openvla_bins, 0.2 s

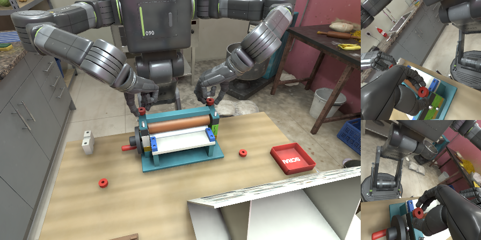R -118 -32 613, 1 76 64, 46 -57 67, 23, tips 17 28 124, 24 66 125, 6 65 124, -10 40 58, -22 40 53. L 99 -65 645, 1 77 64, 95 20 -25, 23, tips 15 -30 124, 24 -68 125, 6 -67 125, -9 -40 60, -21 -40 54. Base. Camera 1429, -1 -76 -64

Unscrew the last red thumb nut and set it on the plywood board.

127 128 128 129 187 178 54 128 128 128 128 128 128 128 128 128 128 128 128 128 128 128 128 128 128 129 186 178 60 128 128 128 128 128 128 128 128 128 128 128 128 128 128 128 128 128 128
